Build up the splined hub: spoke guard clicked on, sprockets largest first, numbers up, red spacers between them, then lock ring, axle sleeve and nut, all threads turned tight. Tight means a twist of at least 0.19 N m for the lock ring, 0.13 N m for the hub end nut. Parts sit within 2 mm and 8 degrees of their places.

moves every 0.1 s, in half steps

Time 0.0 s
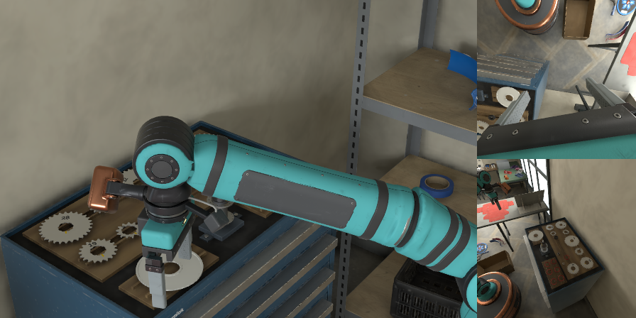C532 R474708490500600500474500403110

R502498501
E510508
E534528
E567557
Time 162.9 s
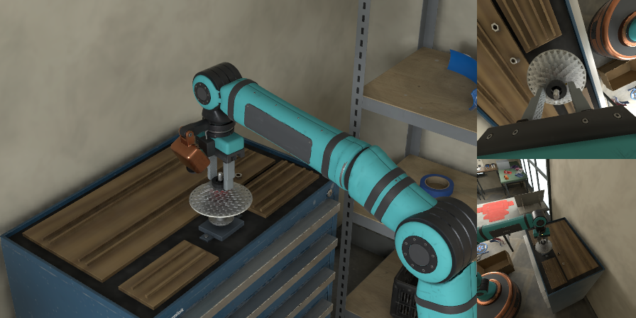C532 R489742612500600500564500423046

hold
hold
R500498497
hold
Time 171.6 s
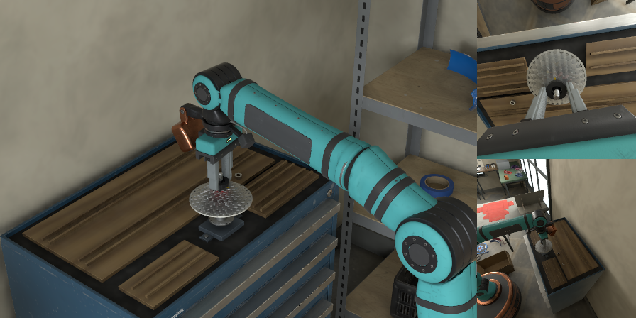C532 R489742612500600500445500416038

R501496497500642500500
R500496497500640500500
R502496497500640500500
R501496496500640500500
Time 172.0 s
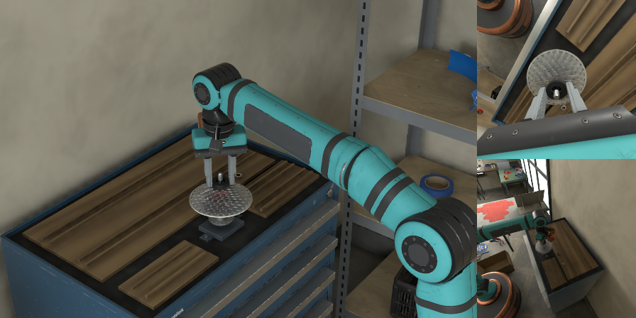C532 R489742612500600500400500492038

R502496498500642500500
R502496498500642500500
R502496498500640500500
R503496497500640500500
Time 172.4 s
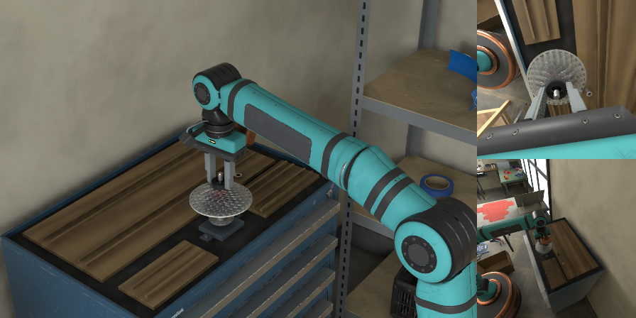C532 R489742612500600500425500567038

R503496498500640500500
R503498497500642500500
R502496497500642500500
R503496497500638500500
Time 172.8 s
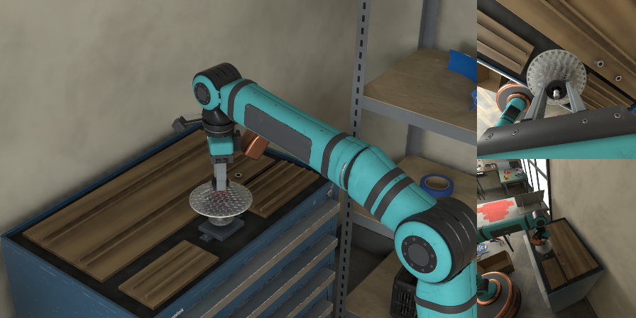C532 R489742612500600500497500600038

R503496496500620500500
R502496498500596500500
R503496497500560500500
hold
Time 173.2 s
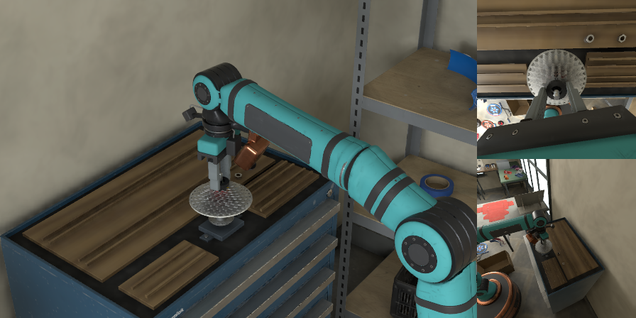C532 R489742613500600500547500588038

R503496496500512500500
hold
hold
hold
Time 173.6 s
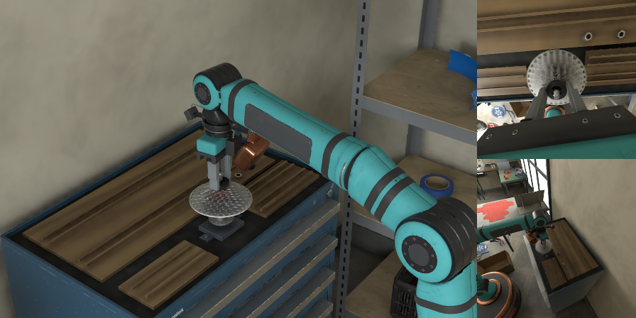C532 R489742613500600500550500587038

R502496496500498500510
R502496496500498500508
hold
hold
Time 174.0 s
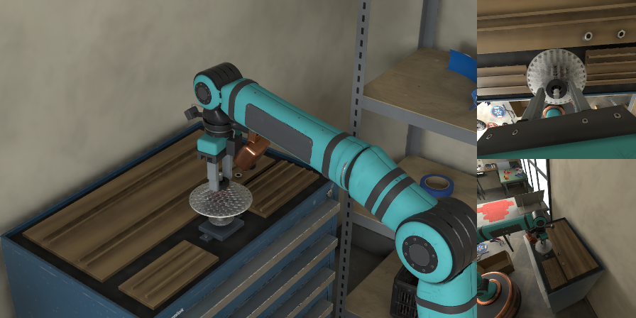C532 R489742612500600500549500587046

R501498497502486499500
R501498497502464499500
R501498497500430500500
R502498499500398500500
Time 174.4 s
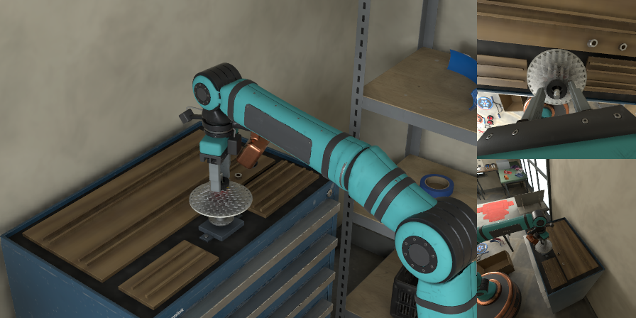C532 R489742612500600500533500594046

R502498499500376500500
R502496498500366500500
R502496496500362500500
R503498496500360500500
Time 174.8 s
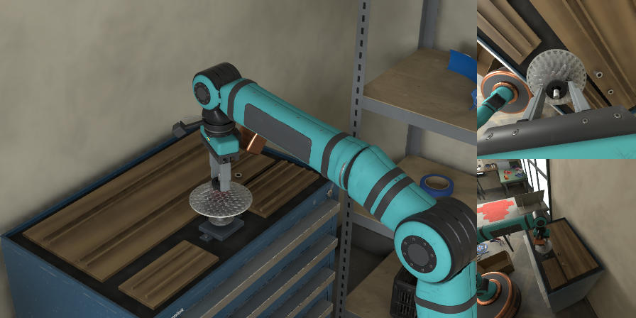C532 R489742613500600500462500592046

R502498496502358501500
R502498497502358501500
R501496496501360501500
R501496497500360500500
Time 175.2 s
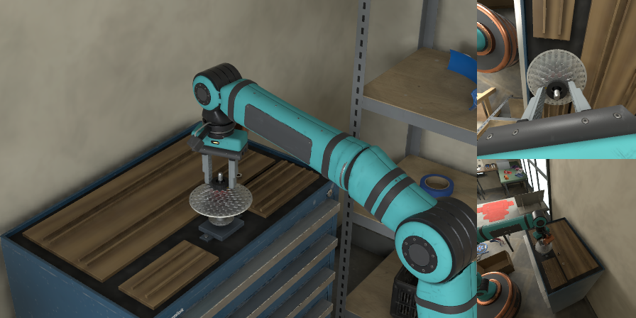C532 R489743612500600500407500536046

R501496497500360500500
R502498498500360500500
R502498498500360500500
R502498499500360500500
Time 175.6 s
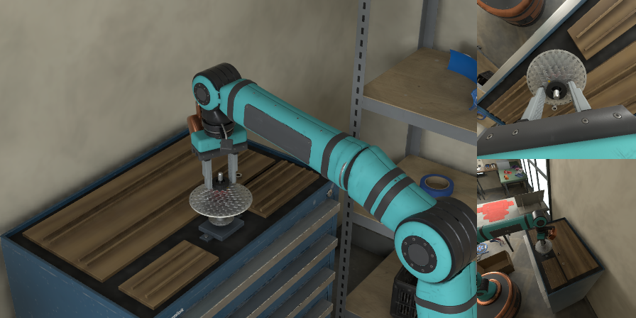C532 R489743612500600500410500457046

R501496498500358500500
R502496497500358500500
R503496497501360501500
R502498496501360502500
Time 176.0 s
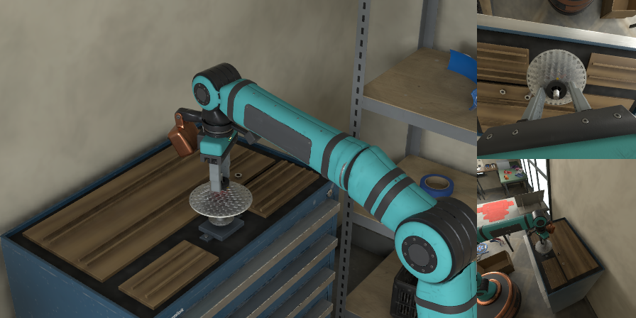C532 R489742612500600501479501402046

R501498497500360500500
R502498498500360500500
R500496498498370500500
R501496498498390499500
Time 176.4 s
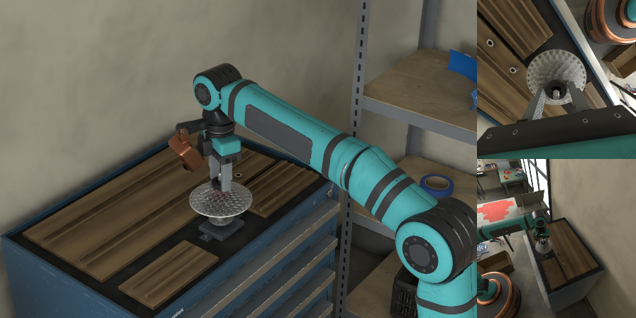C532 R489742612500600500553500415046

R501496498500420500500
hold
R503498497500480500500
hold
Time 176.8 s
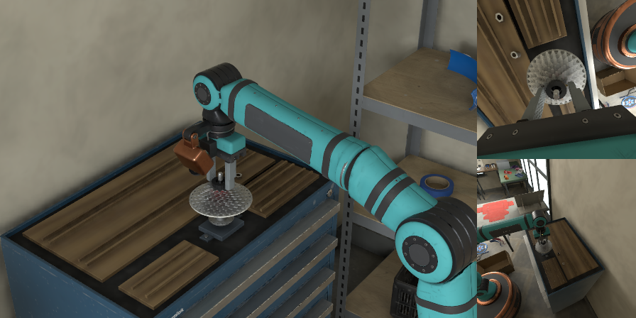C532 R489742612500600500574500432046

hold
hold
R502496496500502500460
R502496496500502500460
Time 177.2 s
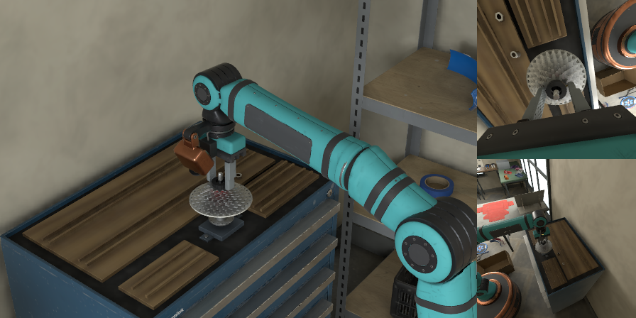C532 R489743612500600500574500433037

R500496497500500500460
R503496497500500500490
R503496497500512500490
R503496497500536500490
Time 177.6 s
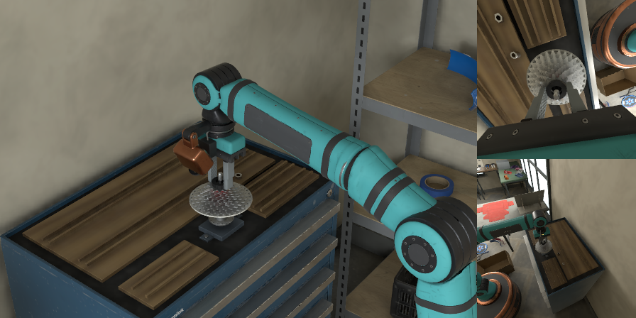C532 R489743612500600500572500430037

R503496497500568500500
R503496497500600500500
R502496497500622500500
R502496497502632501500
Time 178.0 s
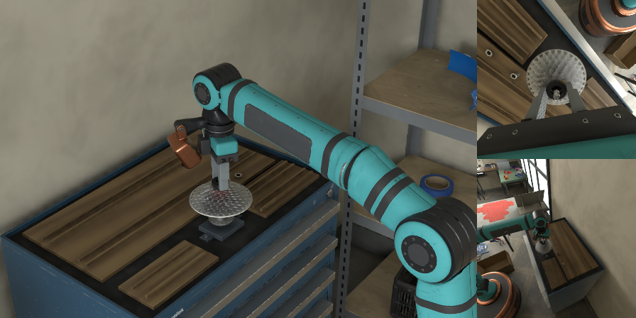C532 R489743612500600500524500403037

R501496496502636501500
R503496496500638500500
R502496498500638500500
R501496498500638500500
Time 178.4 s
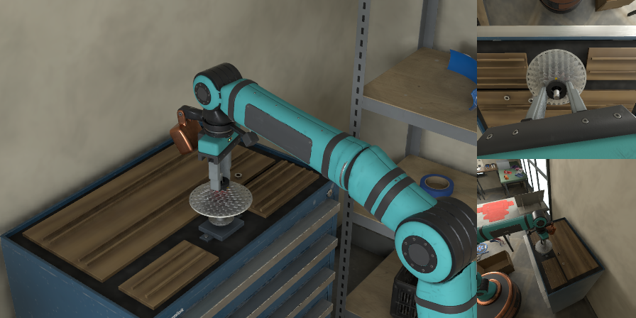C532 R489743612500600500457500410037

R503496496502638499500
R502496496502638499500
R503496497500638500500
R502496497500636500500
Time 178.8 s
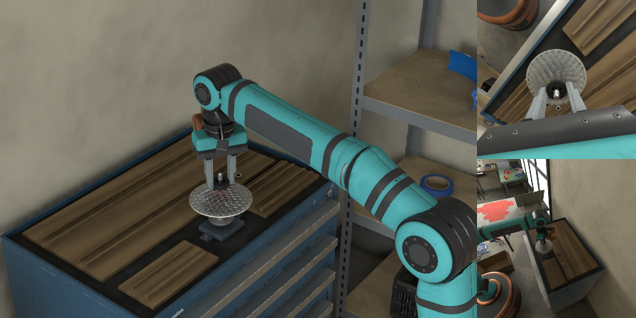C532 R489743612500600500405500468037

R503496497500636500500
R503496496500638500500
R502496498500638500500
R501496498500638500500
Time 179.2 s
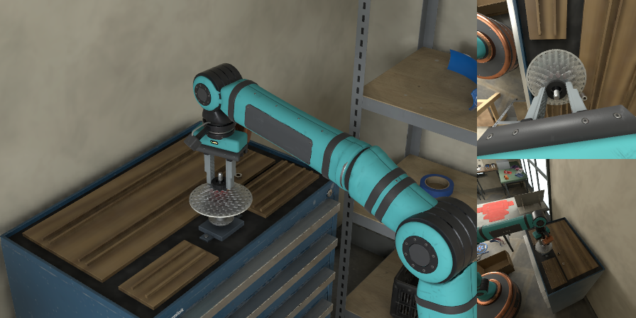C532 R489743612500600500415499553037

R503496496500638500500
R502496496500638500500
R503496497500630500500
R502496497500616500500
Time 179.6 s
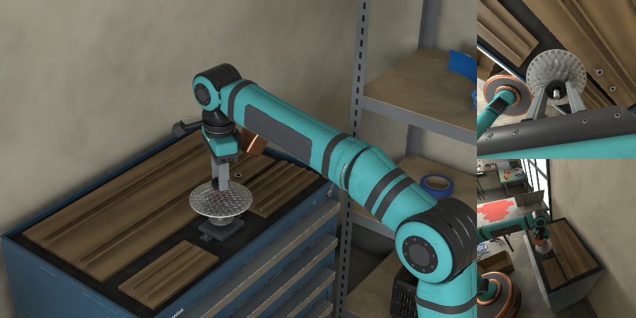C532 R489743612500600501476499597037

R501496496500596500500
R503496496500578500500
R502496496500564500500
R502496498500552500500
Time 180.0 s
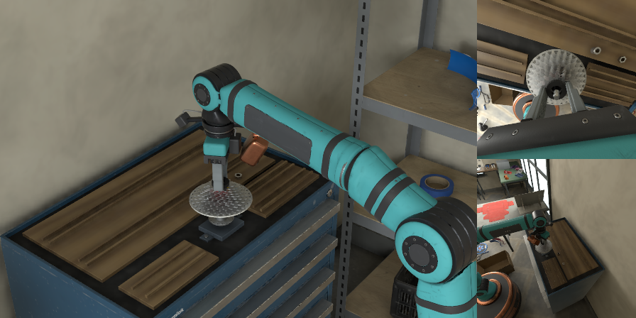C532 R489743612500600501520499598037

R502496498498536500500
R501496498498522500500
hold
hold
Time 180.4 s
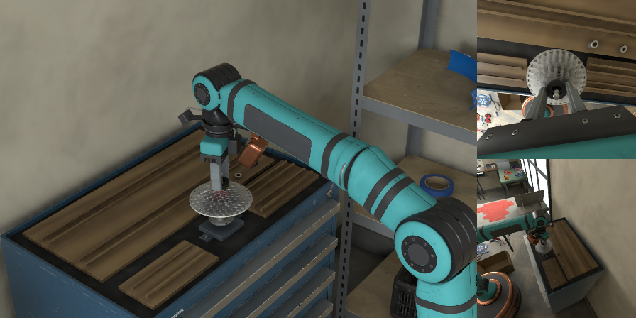C532 R489743612500600500531500595037

hold
hold
R501496497501502502510
R501496497501502502509
hold
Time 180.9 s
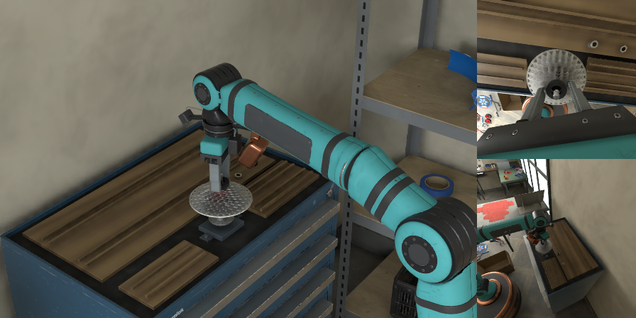C532 R489742612500600500531500595046

R501498497500502500500
R501494497
R501486497
R501470497500496500500
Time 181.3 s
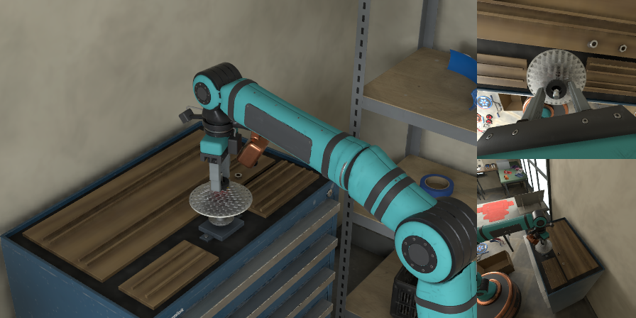C532 R489742613500600500532500595046

R501454497500490500500
R500448506500478500500
R500452519500468500500
R496470538500460500478
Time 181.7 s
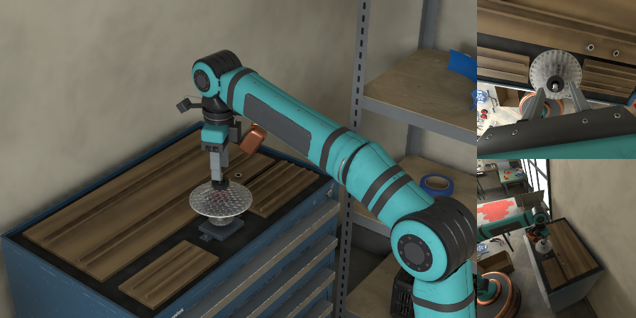C532 R489735614500600500522500598046

R492494557500456500500
R488520573502454500500
R488542584502454500500
R487562588502454500500
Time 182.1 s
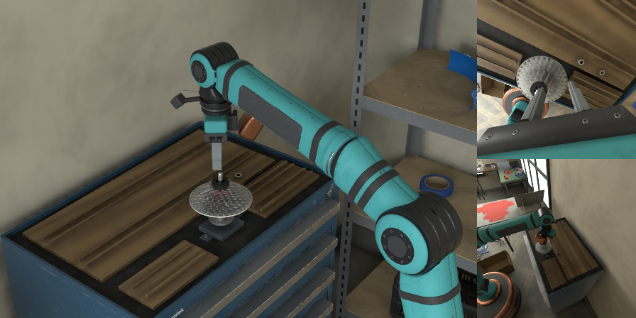C532 R487737625500600500496500600035

R487574586500454500500
R490580577500454500500
R491578565502454500500
R495570548502454500500
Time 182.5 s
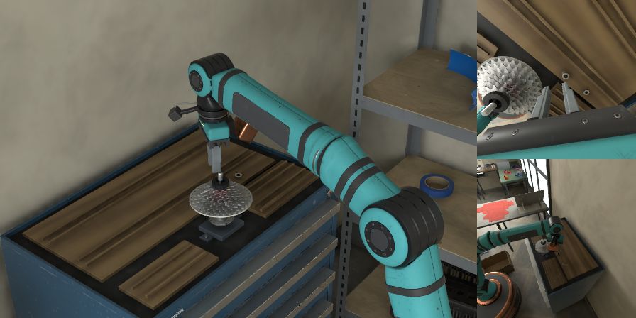C532 R485750639500600499470501595024

R496562534502454501500
R498550521502458501500
R500534509502464501500
R502520501502476501500
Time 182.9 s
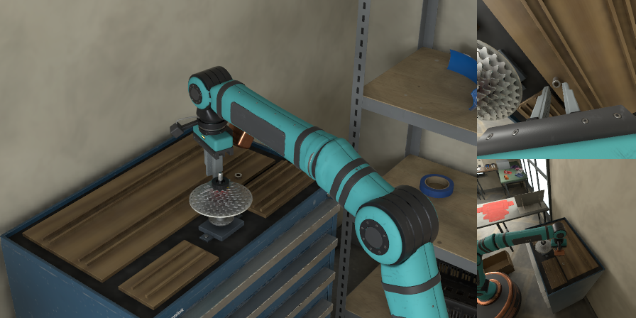C532 R484758643500600500450500586024

R501508498
R502502497500494500500
hold
hold
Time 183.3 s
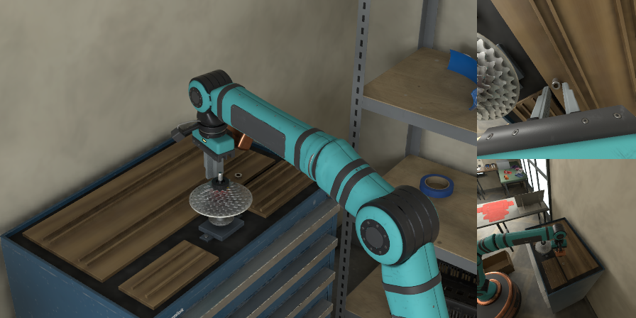C532 R484761644500600500442500582024

hold
R501504498
R502512497
R502520497
R502522497
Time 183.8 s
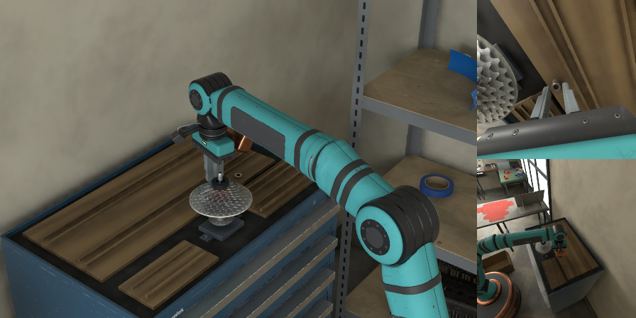C532 R484763644500600500442500582024

R502518497
R502512497
hold
hold
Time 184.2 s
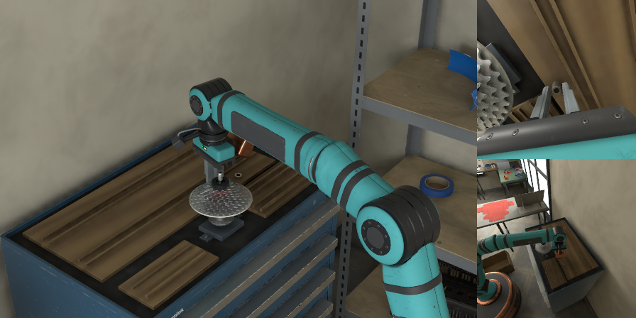C532 R484766643500600500442500582024

hold
R500496497500500500476
hold
hold
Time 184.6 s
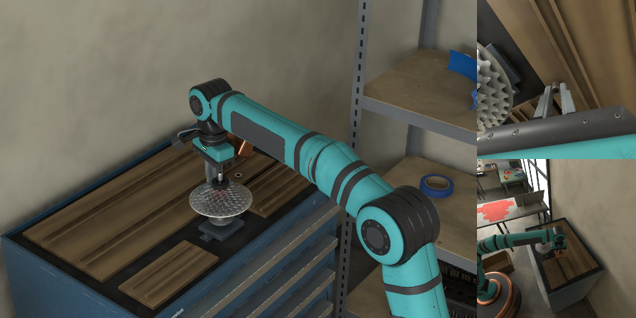C532 R484766643500600500442500582016

hold
R501494498
R501488498
R503474495500496500500
R504458491500490500500
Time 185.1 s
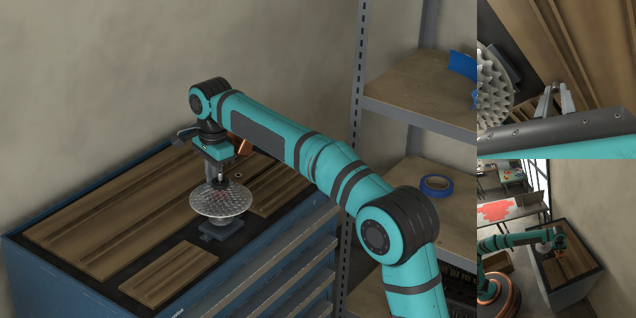C532 R484765643500600500442500582016

R505440479500480500500
R505426466502468501500
R509416453502460501500
R511410441500456500500
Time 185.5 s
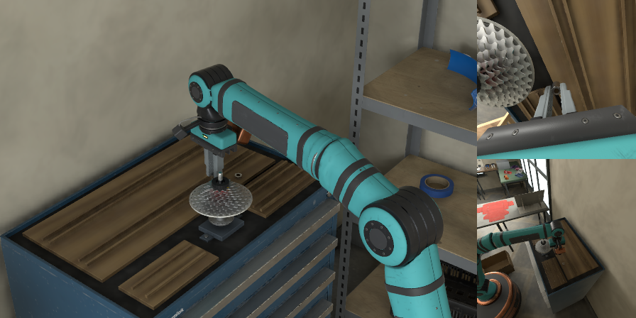C532 R484756640500600500432500574016

R512410433500454500500
R512412427500452500500
R512416425500452500500
R513422423500454500500
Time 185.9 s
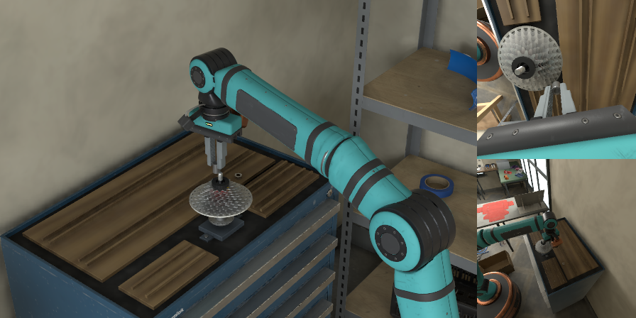C532 R486740628500600501413500550016

R514430427500454500500
R513442431498454501500
R510458440498454501500
R509476451500454500500
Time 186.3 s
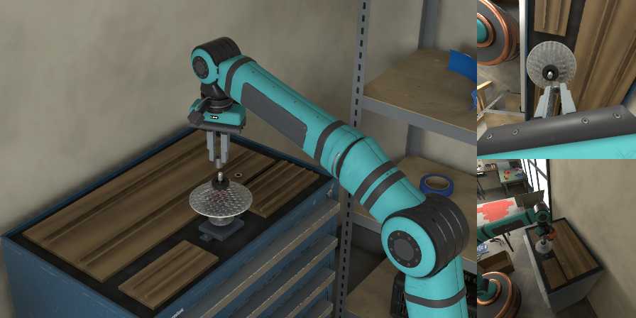C532 R488730617500600500403500526016

R507492463500458500500
R504502477500464500500
R502506488500476500500
hold
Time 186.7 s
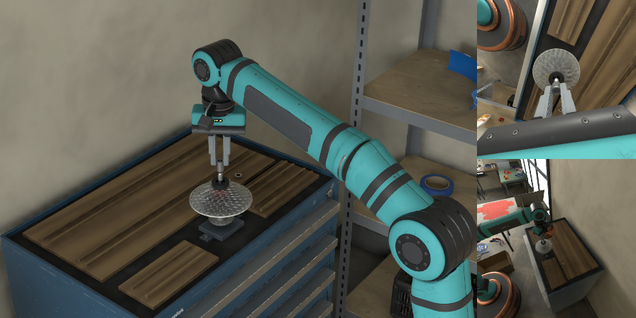C532 R489729613500600500400500506016

R502500496500494500500
hold
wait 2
R502498498
R502500498
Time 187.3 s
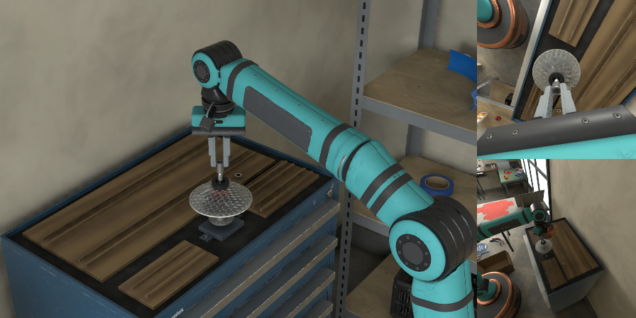C532 R489730612500600500400500502016

R502502498
R502504498
R502508498
R502510498
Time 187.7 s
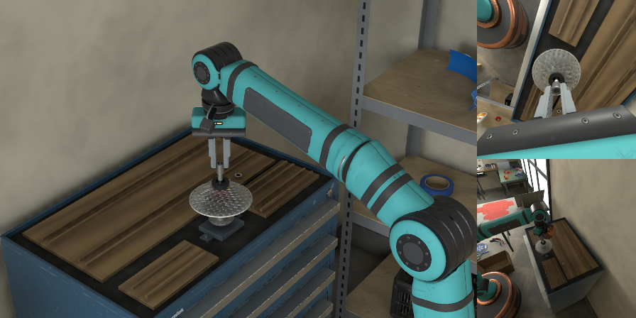C532 R489731612500600500400500502016

R502512498
R502512498
R502512498
R502512498
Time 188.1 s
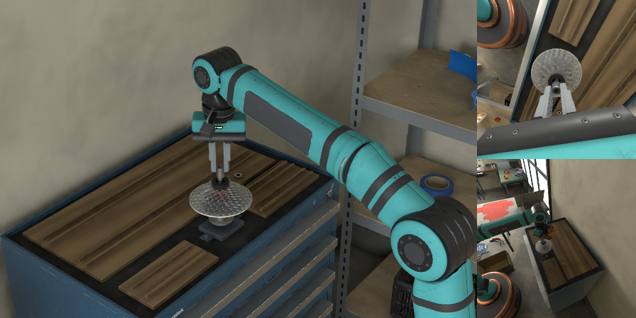C532 R489734613500600500400500502016

R502512496
R502512496
R502512496
R500512498
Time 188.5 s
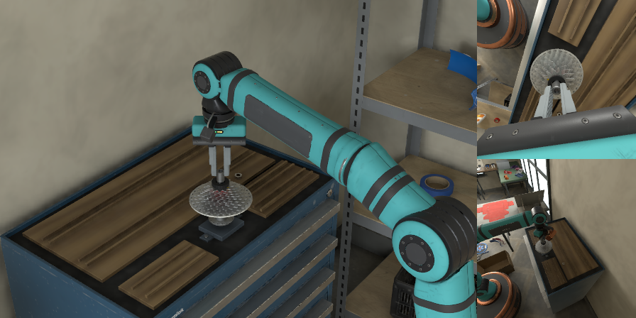C532 R489736612500600500400500502016

R500510498
R500510498
R502512498
R502512496
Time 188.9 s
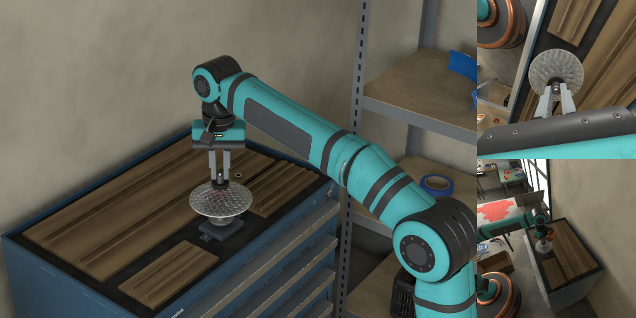C532 R489739613500600500400500502016

R502510496
R502506496
R502502498
hold
